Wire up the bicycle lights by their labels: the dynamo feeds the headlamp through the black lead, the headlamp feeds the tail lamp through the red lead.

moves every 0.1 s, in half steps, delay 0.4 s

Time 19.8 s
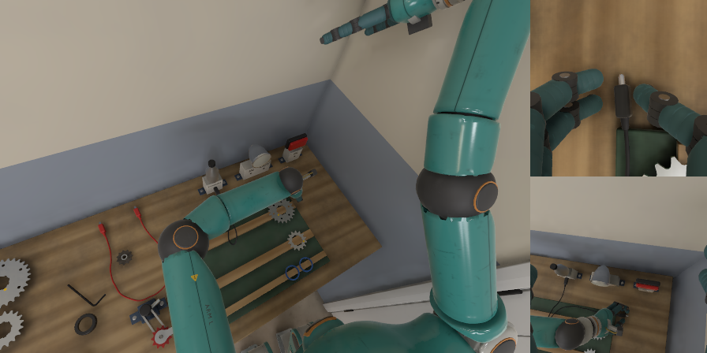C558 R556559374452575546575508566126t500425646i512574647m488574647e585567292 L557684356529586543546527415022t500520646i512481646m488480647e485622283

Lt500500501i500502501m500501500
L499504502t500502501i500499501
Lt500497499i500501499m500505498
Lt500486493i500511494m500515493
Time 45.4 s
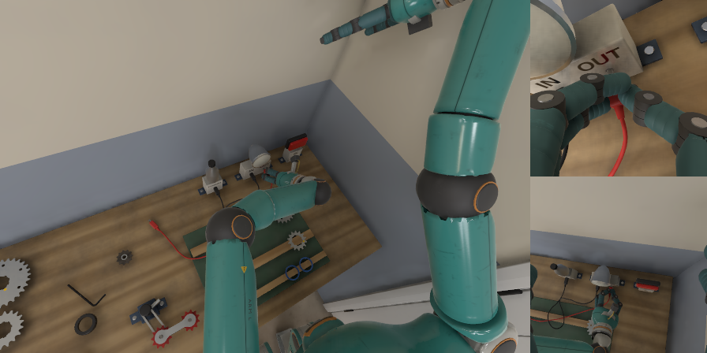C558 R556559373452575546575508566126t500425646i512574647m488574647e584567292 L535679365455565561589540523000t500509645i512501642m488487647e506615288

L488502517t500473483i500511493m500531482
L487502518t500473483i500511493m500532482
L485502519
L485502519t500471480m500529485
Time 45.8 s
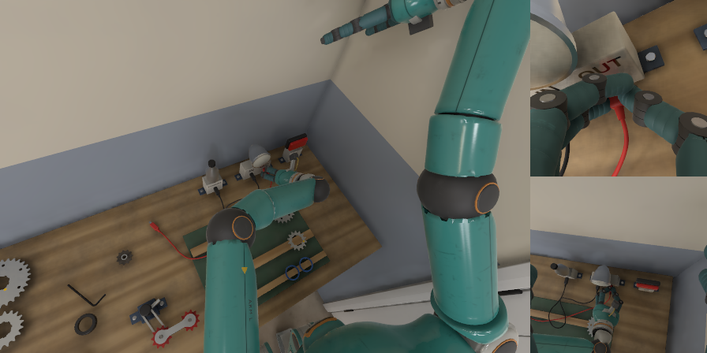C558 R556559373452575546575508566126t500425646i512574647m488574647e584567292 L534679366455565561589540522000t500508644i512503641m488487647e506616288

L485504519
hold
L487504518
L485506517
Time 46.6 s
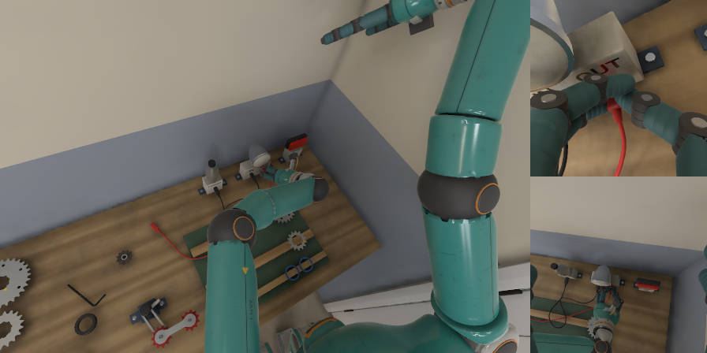C558 R556559373452574546575507566126t500425646i512574647m488574647e584567292 L534679366455565561589541522000t500506642i512504640m488486647e506616288

L501500498
L502500496
hold
Lt500478486i500507496m500528487
Lt500483491i500502499m500524490
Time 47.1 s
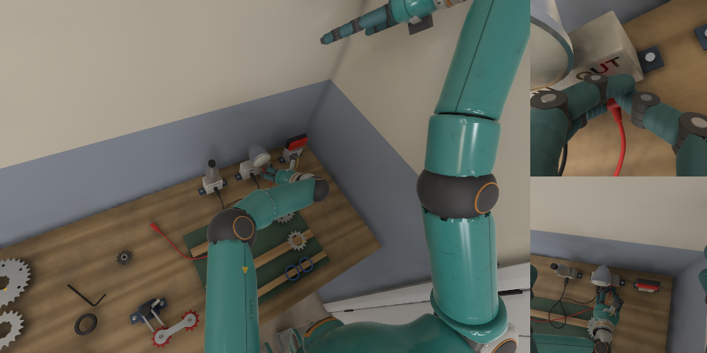C558 R556559374452575546575508566126t500425646i512574647m488574647e584567292 L534679366455565561589541523000t500506642i512504640m488486647e506616288

Lt500489495i500498501m500519493
Lt500492497m500514495
Lt500497498i500501500m500505498
Lt500500499i500501499m500499500
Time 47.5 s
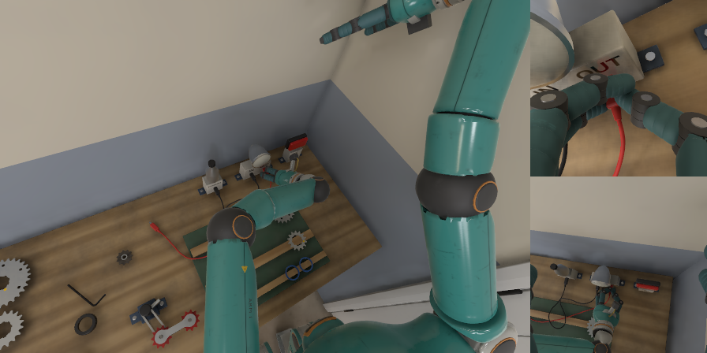C558 R556559374452575546575508566126t500425646i512574647m488574647e584567292 L534679366454565561588541523000t500506642i512503640m488485647e506616288

Lt500501499i500499500m500498500
Lt500502499i500497500m500497499
Lt500503499i500496500m500496499
Lt500509501i500485504m500494499
Lt500510502i500482505m500496499
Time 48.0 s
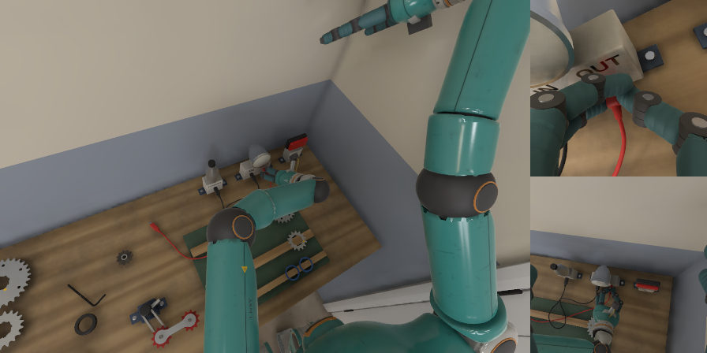C558 R556559374452575546575508566126t500425646i512574647m488574647e584567292 L535679366455565561589540523000t500508643i512502640m488483648e506616288

Lt500509502i500484505m500500499
Lt500505502i500490503m500501500
Lt500503501i500494502m500502500
hold
L501498498i500497501
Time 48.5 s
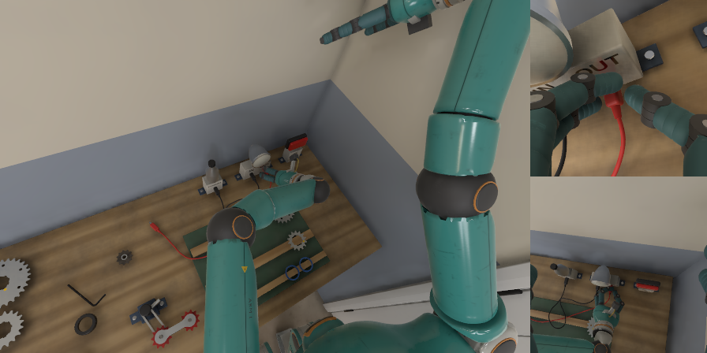C558 R556559374452575546575508566126t500425646i512574647m488574647e584567292 L535679366455565561589540523016t500517644i512489644m488478647e506616288

L503492493i500496501
L508482488e501482498
L513464482e503470497
L516448474i500500501e499458493
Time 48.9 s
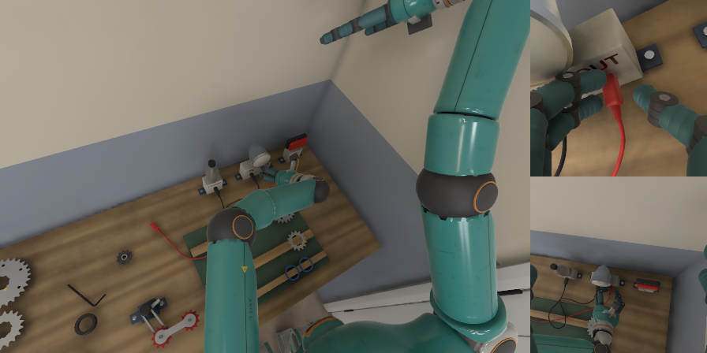C558 R556559374452575546575508566126t500425646i512574647m488574647e584567292 L535679365455565561589540523023t500521645i512482646m488480646e506616288

L506432463500502500500i500501500
L486424454499504502500
L454438448497506503500
L427456442497508503500
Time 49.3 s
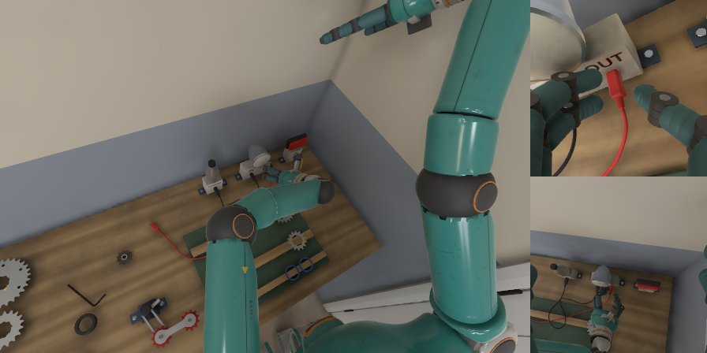C558 R556559374452575546575508566126t500425646i512574647m488574647e584567292 L537672362455565562589540523024t500521645i512479647m488480646e506610287

L412470442498506504500
L410478443500500504500
L408482442500490504500
L410484443500484504500
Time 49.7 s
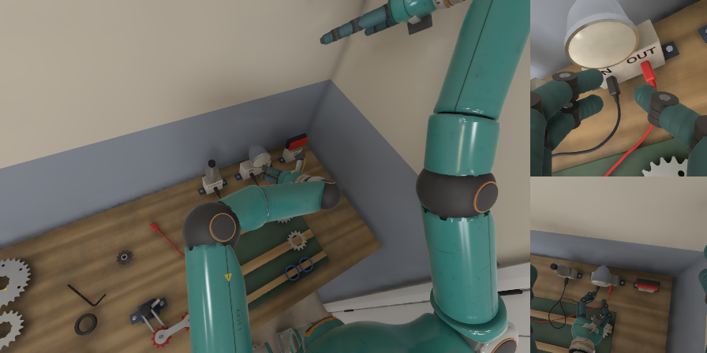C558 R556559374452575546575508566126t500425646i512574647m488574647e584567292 L529659350457565563589542518024t500521645i512480647m488480646e492598281

L411486444502480505500e447482458
L410490441504476506500e451484458
L410494441505474504500e453492459
L409500440503474503500e450496455
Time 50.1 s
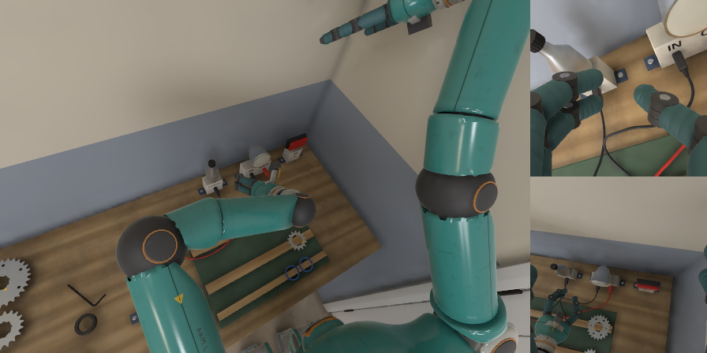C558 R556559374452575546575508566126t500425646i512574647m488574647e584567292 L509654337452563561587544522024t500521645i512480647m488480646e475593271

L410508441500476500500
L414518443499476497500
L418530445501478494500
L420544448500480491500
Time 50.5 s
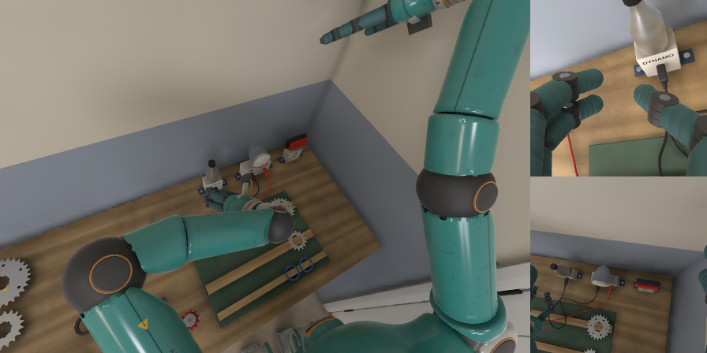C558 R556559374452575546575508566126t500425646i512574647m488574647e585567292 L487653322439560552579546540024t500521645i512480647m488480646e464591261

L425554457497482492500e457524454
L438558472499486493500
L454558485500492496500
L467552496499496497500
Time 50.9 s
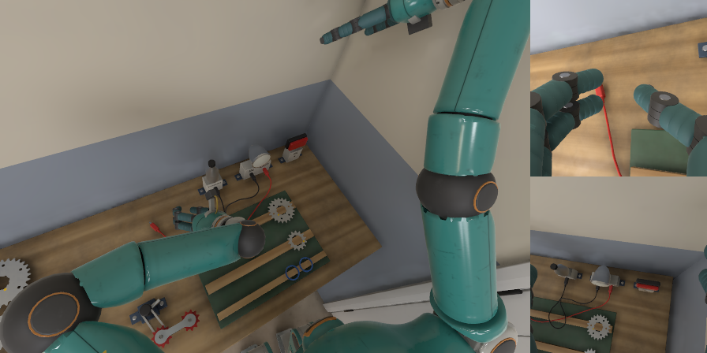C558 R556559374452575546575508566126t500425646i512574647m488574647e585567292 L471660311435563543575542551024t500521645i512480647m488480646e451595249

L481538502
L490524502
L497512503
L499504502
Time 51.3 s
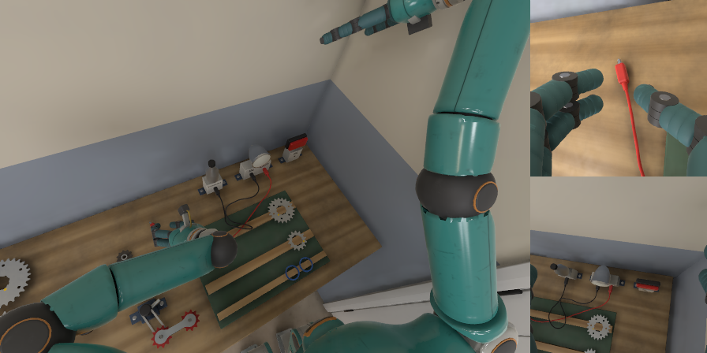C558 R556559374452575546575508566126t500425646i512574647m488574647e584567292 L460672306435565538572540556024t500521645i512480647m488480646e446601244

hold
hold
L495504502
L488508508
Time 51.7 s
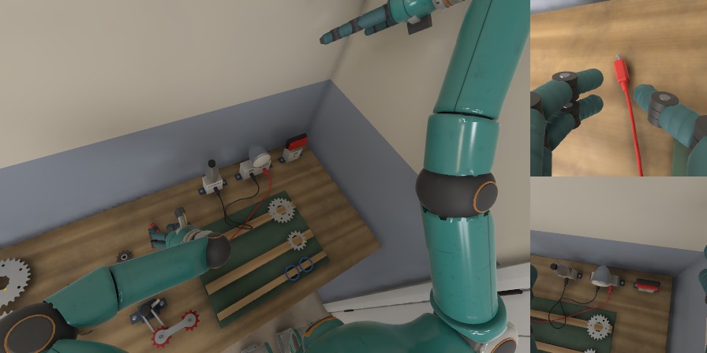C558 R556559374452575546575508566126t500425646i512574647m488574647e584567292 L459676307434565538572540556024t500521645i512480647m488480646e446603244

L478516514500498500500
L472524518
L474530519500498500500
L478530514
L487522509e503508508
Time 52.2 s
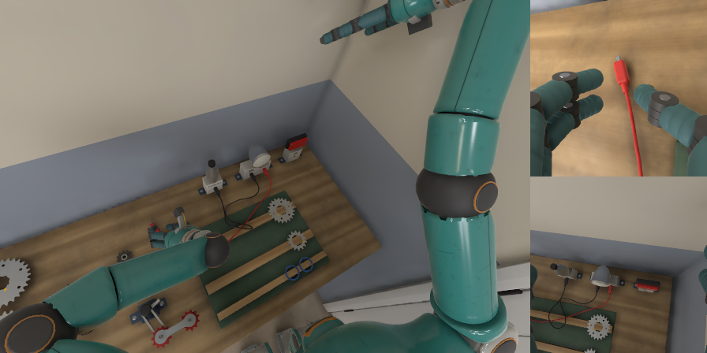C558 R556559374452575546575508566126t500425646i512574647m488574647e584567292 L457677308434565537572540557024t500521645i512480647m488480646e445604244

L494516504t500496500i500504500m500504500e502504505
L499510502i500505500e504502506
L500510500t500496500i500505500m500505500
L500510500t500498499i500503499m500502499
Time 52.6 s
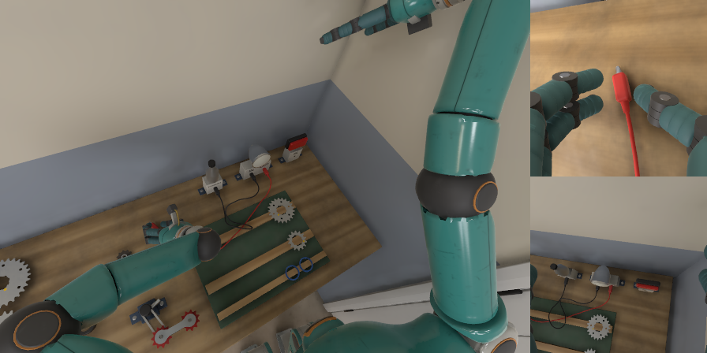C558 R556559374452575546575508566126t500425646i512574647m488574647e584567292 L451683311434565536571540558024t500521645i512480647m488480646e445607245

Lt500489496i500509497m500509497
L497508497t500482492i500516494m500515494
Lt500482492i500515494m500516494
Lt500490496i500507497m500512496
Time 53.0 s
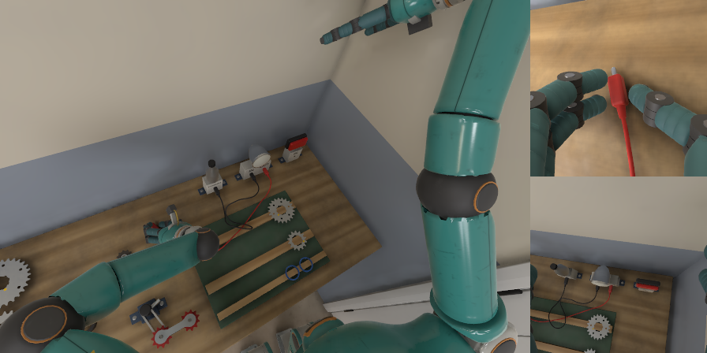C558 R556559374452575546575508566126t500425646i512574647m488574647e585567292 L452685312434565537571540558013t500515644i512485647m488484646e446607246

Lt500493498i500501500
Lt500485492i500506497m500521491
Lt500477485i500513493m500527486
L498496499t500476485
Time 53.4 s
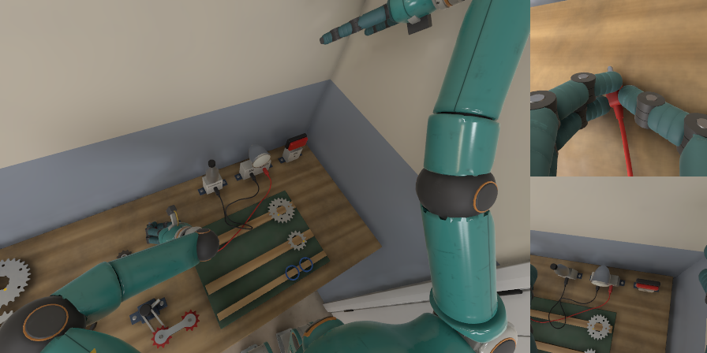C558 R556559374452575546575508566126t500425646i512574647m488574647e585567292 L451685312434565537571540557000t500508642i512498642m488486646e446607247

L498488499t500478487i500511495m500527487
L499472502t500484492i500505498m500523490
L499464502t500490496i500501500m500519492
L500464500t500494498i500498501m500516494
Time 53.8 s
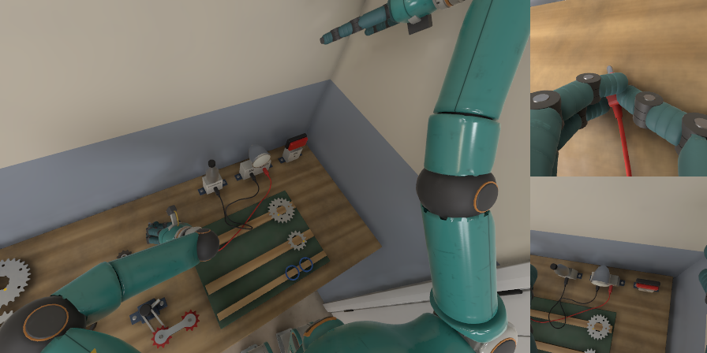C558 R556559374452575546575508566126t500425646i512574647m488574647e585567292 L451686312434565537571540557000t500507642i512501641m488486646e446607246

L500470500
L500482500t500491496i500501500m500516494
hold
hold
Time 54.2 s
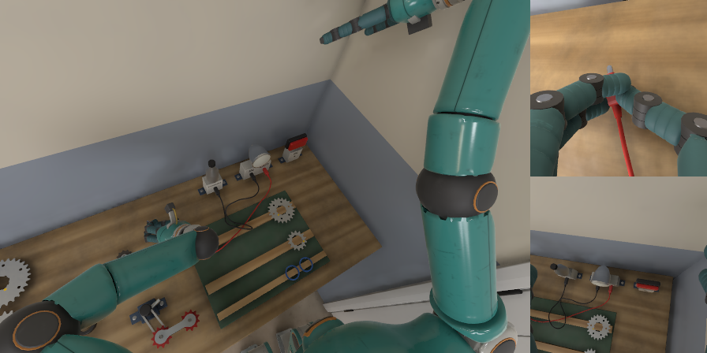C558 R556559374452575546575508566126t500425646i512574647m488574647e585567292 L451680312434565537571540557000t500507643i512500641m488486646e445604244

L510488493501500498500
L523474484502500496500
L540458475503500495500
L557446467502502492500
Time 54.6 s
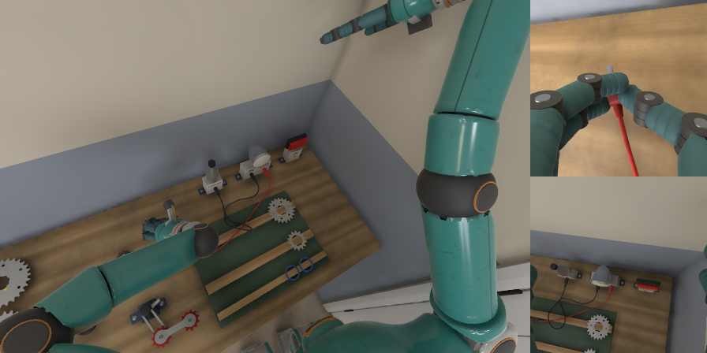C558 R556559374452575546575508566126t500425646i512574647m488574647e585567292 L451677311434566537571540557000t500508643i512499642m488486646e445603243

L572442463502502490500e511464494
L582444465504502491500t500487494i500504498m500520492e518464508
L588452472502502492500t500484492i500506497m500522490e528466526
L593460479502502492500t500481489i500508495m500525488e542468543
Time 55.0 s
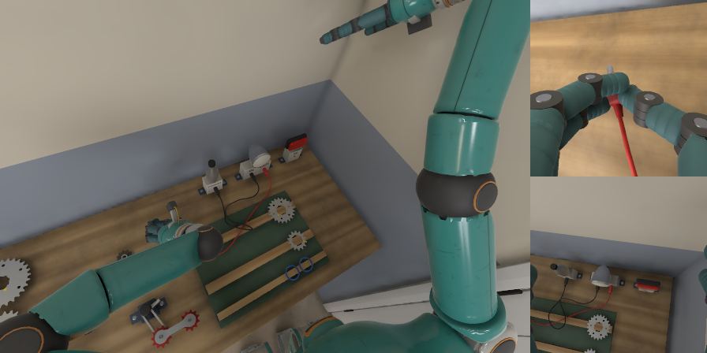C558 R556559374452575546575508566126t500425646i512574647m488574647e585567292 L458670308436567538573537558000t500508643i512500642m488486646e445599240

L601470487501502494500t500478487i500510494m500527486e550470558
L603478492503502495500t500476485i500512493m500530484e562472566
L606486500503502495500i500511494m500529484e573474571
L607492507502504496500t500482490i500506497m500526487e581480572
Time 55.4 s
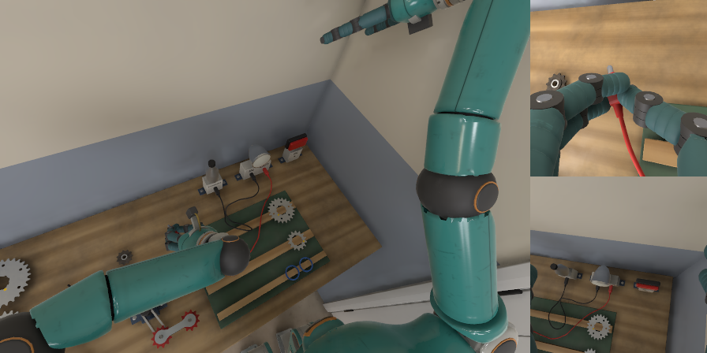C558 R556559374452575546575508566126t500425646i512574647m488574647e584567292 L476658301442570541577530557000t500508643i512501642m488487647e451591245

L604496517502504496500t500488494i500501499m500521490e585486568
L603498525503504495500t500492497i500499501m500518492
L599498534504504495500
L595502542503506497500
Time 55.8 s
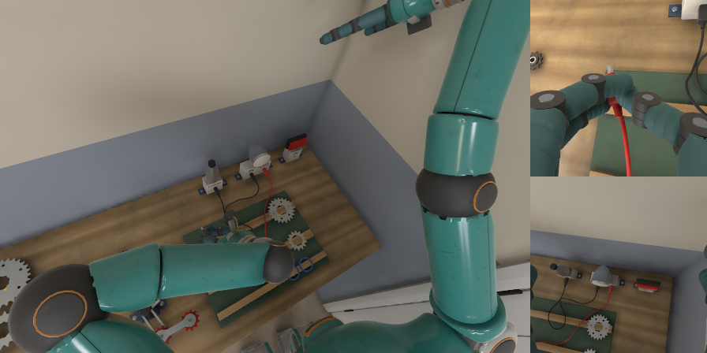C558 R556559374452575546575508566126t500425646i512574647m488574647e585567292 L500654300446572544579526556000t500507643i512502641m488486647e466586260

L593504552503506497500t500489495
L589504561503508497500t500487494i500503499m500520492
L582506566503508497500e569512527
L578508571505508498500t500484492i500505497m500522490e569514523
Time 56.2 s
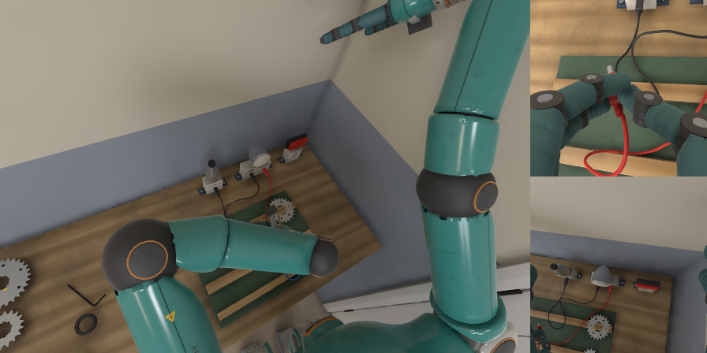C558 R556559374452575546575507566126t500425646i512574647m488574647e585567292 L524654308449572547581522554000t500508644i512500642m488487647e485586273

L575510576506508496500t500481490i500507496m500525488e565520521
L572512579506508496500t500478488i500509495m500527486
L565514583505510498500t500476485i500511494m500530484
L563520584505512498500t500473483i500513492m500532482
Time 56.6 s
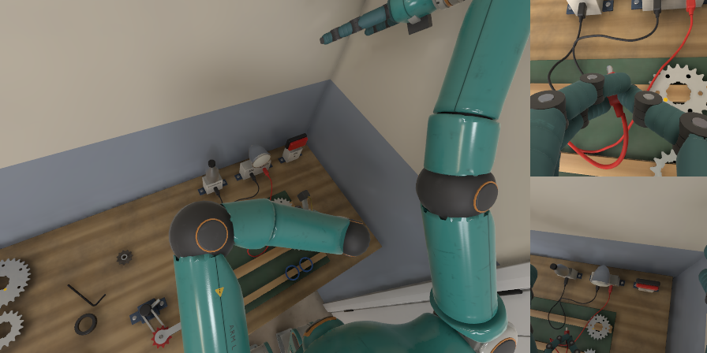C558 R556559374452575546575507566126t500425646i512574647m488574647e585567292 L541654321452572551584520551000t500508644i512501642m488487647e502590280

L557526586508514497500t500474483
L550532587511516496500t500473483m500533482
L538542590511518496500m500533481
L525550589511520496500
